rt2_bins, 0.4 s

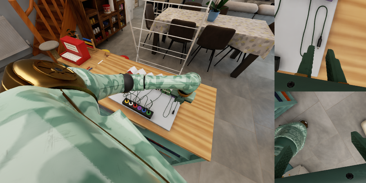R 336 -500 444, 0 0 -100, 0 -100 0, 110. L 501 141 161, 19 4 -98, 30 -95 2, 23. Base. Head 48 52. Camera 85 55 697, 41 46 -79, 74 -67 0

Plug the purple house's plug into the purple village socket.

0 128 128 128 128 128 128 0 129 125 76 114 174 127 203 128 128 128 128 128
